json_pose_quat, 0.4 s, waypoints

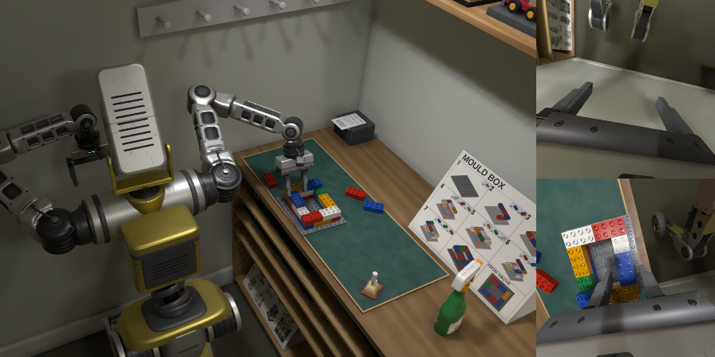R 97 -492 97, -26 2 -96, 6 100 0, 46. L 333 73 176, 0 0 -100, 0 100 0, 110. Base. Camera -1031 236 1216, 68 -38 -63, -46 -89 3
{"right": {"position": [0.097, -0.492, 0.097], "rotation": [0.134, -0.032, -0.990, -0.005], "gripper": 0.046}, "left": {"position": [0.333, 0.073, 0.176], "rotation": [0.000, 0.000, -1.000, 0.000], "gripper": 0.110}, "base": [0.000, 0.000, 0.000]}

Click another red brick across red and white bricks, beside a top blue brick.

{"right": {"position": [0.174, -0.490, 0.109], "rotation": [0.171, -0.030, -0.985, -0.004]}, "left": {"position": [0.333, 0.073, 0.175]}}
